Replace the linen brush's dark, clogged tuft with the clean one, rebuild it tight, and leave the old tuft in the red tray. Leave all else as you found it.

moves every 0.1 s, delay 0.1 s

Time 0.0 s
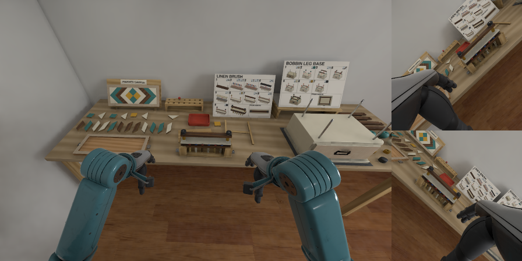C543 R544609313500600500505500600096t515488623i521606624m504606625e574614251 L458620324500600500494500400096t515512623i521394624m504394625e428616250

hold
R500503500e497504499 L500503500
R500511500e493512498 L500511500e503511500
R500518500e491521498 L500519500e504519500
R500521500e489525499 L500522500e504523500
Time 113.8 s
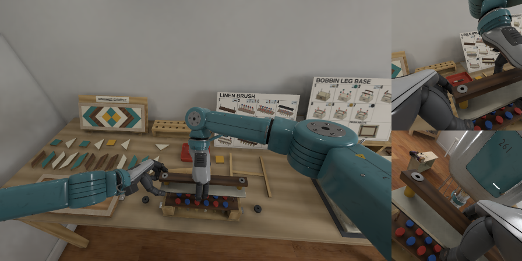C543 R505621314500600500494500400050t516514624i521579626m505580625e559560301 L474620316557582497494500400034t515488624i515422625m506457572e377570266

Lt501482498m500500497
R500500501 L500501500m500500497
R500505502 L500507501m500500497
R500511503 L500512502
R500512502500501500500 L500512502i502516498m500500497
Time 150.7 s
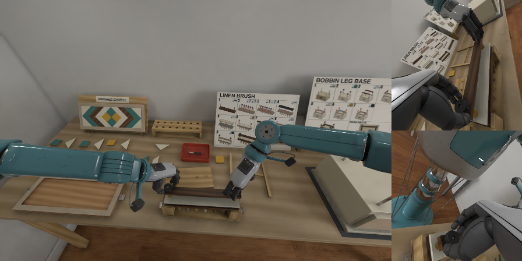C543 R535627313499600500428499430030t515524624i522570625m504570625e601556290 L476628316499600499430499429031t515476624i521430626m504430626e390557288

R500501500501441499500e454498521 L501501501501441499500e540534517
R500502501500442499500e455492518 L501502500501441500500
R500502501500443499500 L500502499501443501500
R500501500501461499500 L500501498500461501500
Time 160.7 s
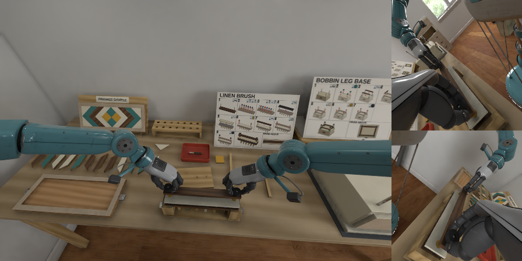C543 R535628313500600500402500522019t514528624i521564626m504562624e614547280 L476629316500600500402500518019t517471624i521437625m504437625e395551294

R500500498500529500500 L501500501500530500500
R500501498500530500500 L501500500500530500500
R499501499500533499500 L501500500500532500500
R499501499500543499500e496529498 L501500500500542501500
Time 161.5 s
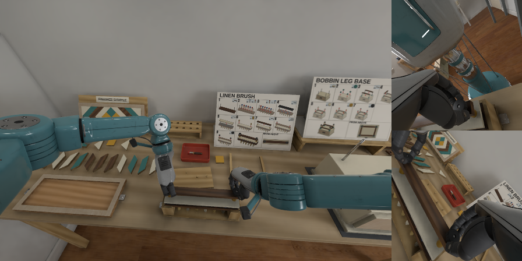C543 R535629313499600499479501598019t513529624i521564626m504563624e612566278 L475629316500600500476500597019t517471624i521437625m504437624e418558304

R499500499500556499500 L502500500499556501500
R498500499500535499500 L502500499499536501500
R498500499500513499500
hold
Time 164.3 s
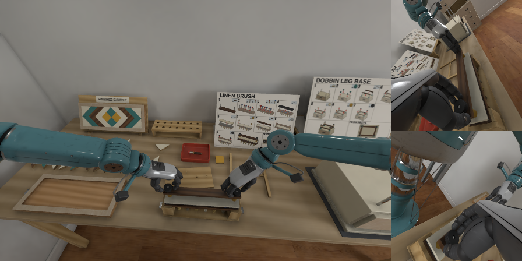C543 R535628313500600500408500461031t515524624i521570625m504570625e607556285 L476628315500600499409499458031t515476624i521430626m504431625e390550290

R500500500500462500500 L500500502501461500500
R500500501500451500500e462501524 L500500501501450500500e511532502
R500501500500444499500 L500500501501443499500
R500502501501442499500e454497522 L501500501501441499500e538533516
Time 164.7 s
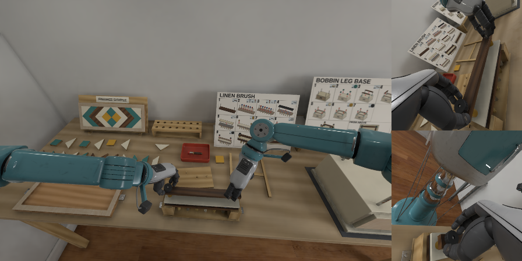C543 R534627313499600500449499414031t515524624i521570625m504570625e592557294 L476628316500600499451499413031t515476624i521430626m504431625e394564290

R500502501501442499500e455492519 L501501500501441500500
R500502500501441499500 L501502500501441501500
R501501500500456499500e472493509 L501502499500456501500
R501501501500479499500 L501501498500480501500
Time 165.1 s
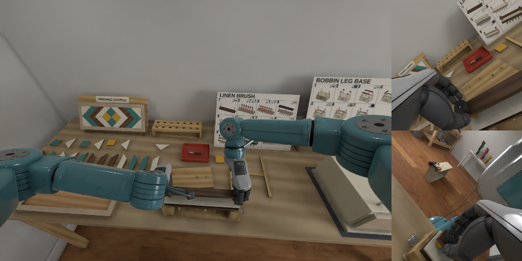C543 R534628312499600500521500402031t515524624i521570625m504570625e579555299 L476628316501600500525500403031t515476624i521430626m504431625e409575295

R500500501 L500500499500495501500
hold
Rm501499500 Lt500499500i500503499
R500500500500502500500t500504500i500495500m501495500 L500501500500502500500t500495500i500507499m500504500
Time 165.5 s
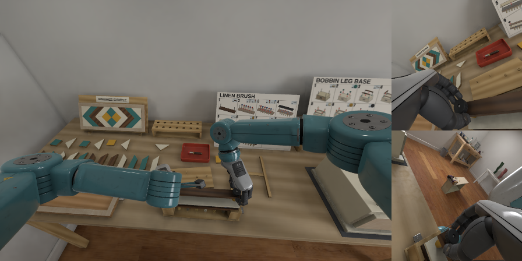C543 R534628313500600500539500408031t515524624i521570625m504570625e576554300 L476629316500600500542500409031t515476624i521430626m504431625e414578295

R500500500500503500500m500495500 L500501500500504500500
R500501500500507500500t500504500i500495500m500495500 L500500500500507500500t500495500i500502500m500504500
R500501500500513500500t500501500m500496500 L500500500500512500500t499500500i500499500m500504501
R500500500500527500500t501505499i500496499m500498499 L500500500500527500500t500497499i500503499m500499500e477483497
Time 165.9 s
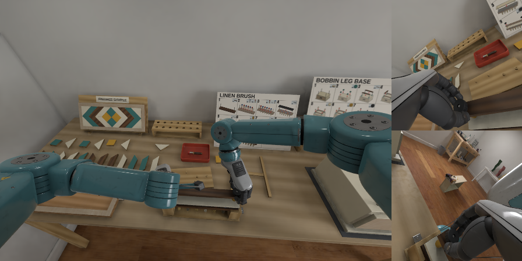C543 R534628313500600500534500406024t515527624i521566625m504565625e577555300 L476629316500600500537500407023t516473625i521434625m504435625e412577295

R501500500500544500500t502512497i500492498m500497499 L500500501500545501500t500490497i500508498m500501499
R501500500500555500500t502518495i499490497m500496498e539502486 L500500500500556501500t501483495i499511497m500503498e454467486
R501500500500559500500t503515496i499491497m500497498 L499500500500559500500t500482494i499511497m500505498
R500500499500558500500t504516495i499490497m500497498e546499478 L499500500499557500500t500482495
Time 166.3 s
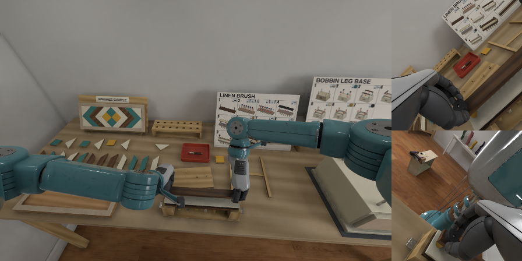C543 R534629313500600500477500403020t514528624i521564625m504562625e587556297 L476629316499600500480500402020t516471624i521436625m504435625e399568292

R500500499500555501500 L499500500499555500500e480464494
R500500499500548501500 L499500501499549499500
R500499499500536501500 L499499501500537499500
R500499499500527501500 L500500501500527499500
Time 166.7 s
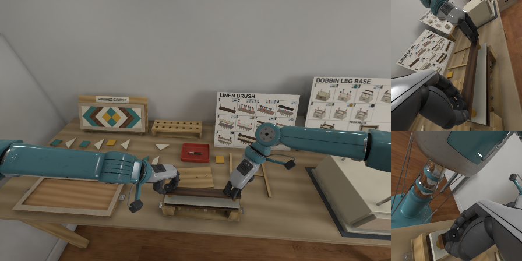C543 R534629313501600500415501448019t514529624i521564625m504562624e604555287 L476629315499600500416499445019t516470624i521436625m504436624e390553289

R500500499500523501500e514493489 L500500501499523500500e516469515
R500500498500522500500 L500500502500522500500e517473514
R500500498500523500500 L500500502500522501500e509495507
R500500499500524500500e508486494 L500500502500524500500e500518500
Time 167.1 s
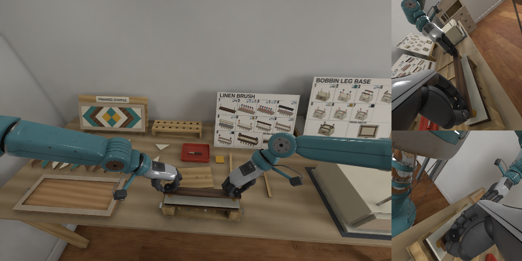C543 R535629313500600500402500483019t514529623i521564625m504562624e611553282 L476629316500600500402500479019t516471624i521436625m504436624e395542294

R500500499500525500500 L501500501500526500500e499528498
R500500499500525500500e503480499 L501499501500526500500e502529499
R500500498500525500500 L501499501499526500500e506526501
R499500498500526500500 L501499501499527499500
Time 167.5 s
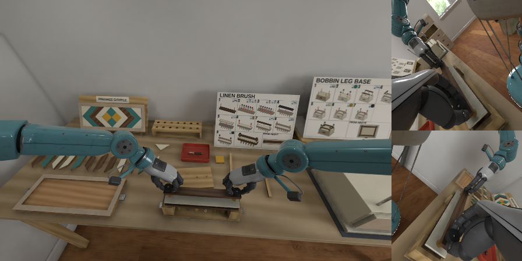C543 R535629313500600500403500524019t514529623i521565625m504562624e614544281 L476629316500600500402500520019t517471624i521436625m504436624e396553294

R499500498500528500500 L501499501500529500500t498483495
R499500498500530500500 L502499500500530500500
R499500498500530500500t506515496 L502499500500531500500
R499500499500538500500 L502499501500538500500e531502516
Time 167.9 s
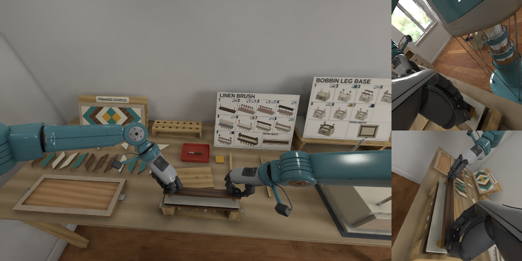C543 R535629313500600499418501557019t513529623i521565625m504563624e617551277 L475629316500600500416500554020t516471624i521436625m504436624e401557297

R499500499501549500500 L502499501500549500500
R499500499501557500500e477535513 L502499500500557501500e550500519
R498500499501560500500 L502499500500560501500
R498500500501560500500e455534525 L502499500500560501500e549491513
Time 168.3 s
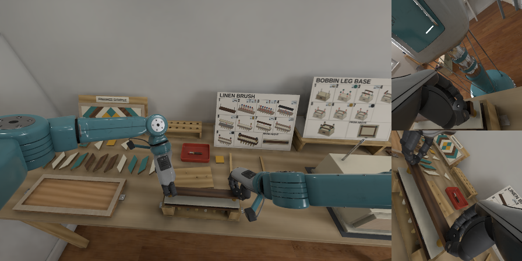C543 R535629313500600499471501596019t514529623i521565625m504563624e613564277 L475629316500600500467500594020t516471624i521437625m504436624e416558304

R498500500501559499500 L502499499500560500500
R498499499501544499500 L502499499500545501500
R498499499500521499500 L502499499500521501500e515495502
hold
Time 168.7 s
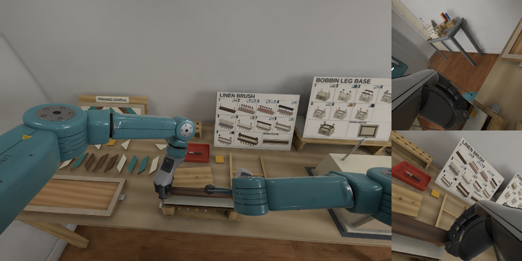C543 R535629313499600500548500588019t515529624i521565625m504563624e596577285 L475629316500600500544500590019t516471624i521436625m504436624e433555308

L502499499500501500500
hold
Rt504514496i500489496m500497499 Lt498484495
R498500500500497500500t502507499i500495499m500499500 L502499499500498500500t499492498i500505498m500502499
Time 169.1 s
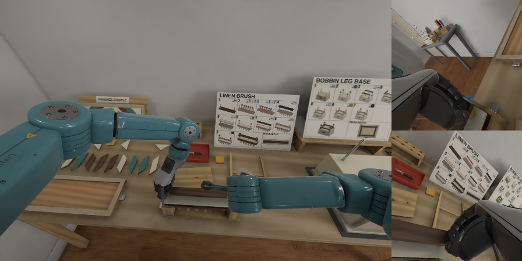C543 R535629313500600500552500585019t515529624i521565625m504563624e595578285 L475629316500600500549500587019t516470624i521436625m504435625e434554308

R498500500500494500500t500499500i499500500m501500500 L502499499500494500500t500501500i500499500m500499500
R499499500500489500500i500501500m500501500 L502498499500489500500
R499498500500483500500t500498500i500501500m500502500e513489499 L501498499500484500500t500502500i500499500m500499500
R499498500500471500500t500498500i500502500m500502500 L501498499500471500500t500502500i500499500m500498500
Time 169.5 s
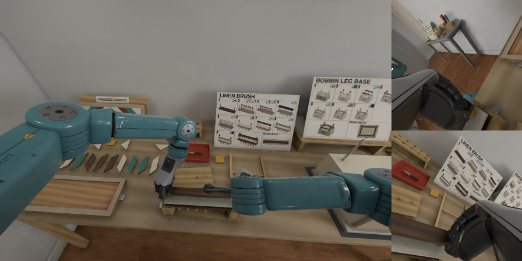C543 R535629313500600500542500591023t514528624i521567626m504564625e596577284 L476629316500600500539500592023t516472624i521434626m504434625e433555308

R499498500500456500500t500497500i500502500m500503500 L500498499500456500500t500503500i500498500m500496500e470502495
R500498499500446500500t500498500 L500498500500446500500i499497500m500498500
R500499499500443500500e538466478 L499499500500443499500i499498500e454501487
R500500499500444500500m500502500 L499500500500445499500t500501500i500499500
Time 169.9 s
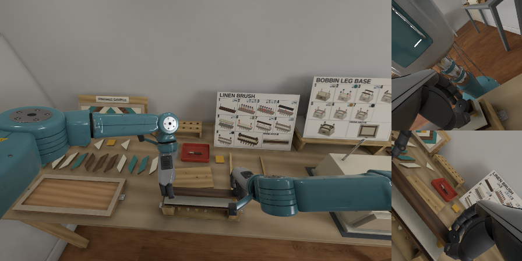C543 R534628312501600500478501598028t514525624i521569626m504567625e609567279 L476628316499600500474500597029t516475624i521431626m504431625e421555306

R501500500499447501500 L499500500500448499500m500499501e456497482
R501499500499453501500t501499500 L500500500500453499500
R501498501500463501500e498467509 L500500500500463499500
R500499501500471501500m500501501 L499500500500471499500t499501500
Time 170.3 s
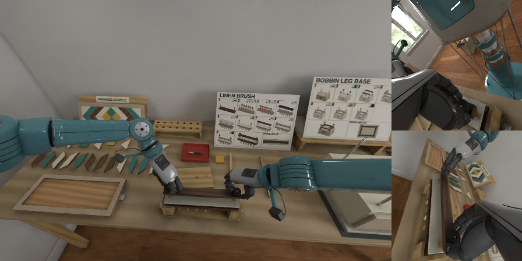C543 R534628312501600500418501558029t515525624i521570626m504569625e617553276 L476628316500600500417500555030t516476624i521431626m504430626e403555299

R500500502500475501500 L500500500500474499500
R501500502500476500500e489484512 L500500500500475500500e487491492
R501500502500474499500e495505505 L500501500500474500500e489485494
R500500500500472500500e499523500 L500500500500472500500
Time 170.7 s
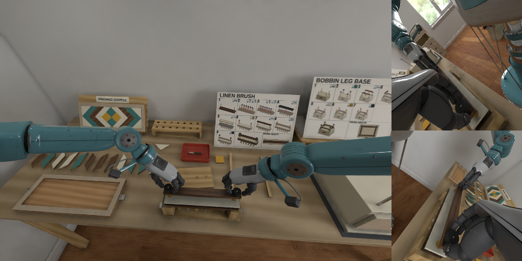C543 R535628313501600500403500524030t515524624i521570626m504570626e614543281 L476628316500600500402500520031t515476624i521431626m504430626e396552294

R499500499499471501500e498531499 L499500500500472500500
R499500499500471500500e494530501 L500500499500472500500e492493494
R500500499500470500500 L500500498500471499500e488515488
R500500500500468500500 L501500499500468499500e484534482
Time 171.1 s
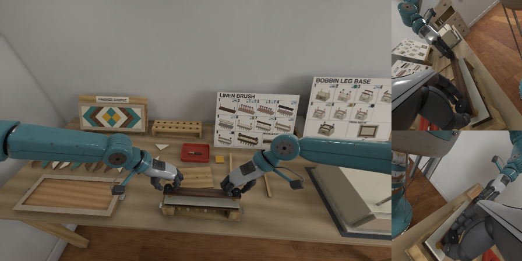C543 R534628313500600500402500482030t515524624i521570626m504570626e612554281 L476628316499600500402499479031t515476624i521431626m504430626e393547292

R499500500500467500500 L500500501500467500500e488542481
R500500500500464500500 L499500502501463500500e495542483
R500501500500456500500t500500501 L499501502501455500500
R500502500500449499500 L500501502501448499500
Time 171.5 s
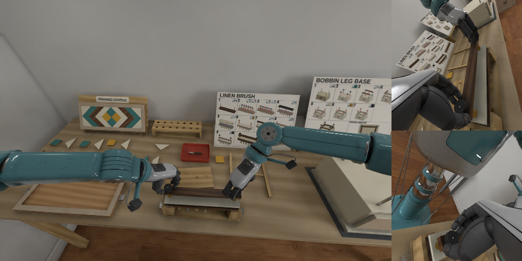C543 R535628313499600500424499435030t515524624i521570626m504570626e604557287 L476628315499600499425499433031t515476624i521431626m504430626e388562285

R500503501501445499500e455500524 L501502501501444499500
R500502501500450500500 L500502500501449500500
R500501501500470499500 L500500500501470500500
R500500500
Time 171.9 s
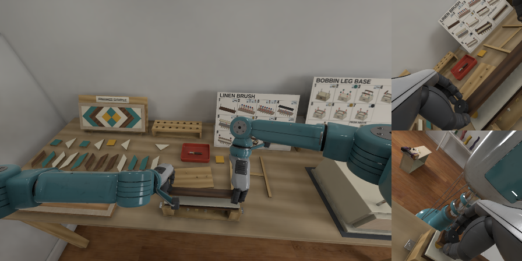C543 R534629312499600499486499401031t515524625i521570626m504570626e587558296 L476629316501600500489500401031t515476624i521431626m504430626e398577286

L501501500500499501500
L501501499
hold
Rt500505500i500495500m500495500 Lt500496500i500505500m500505500
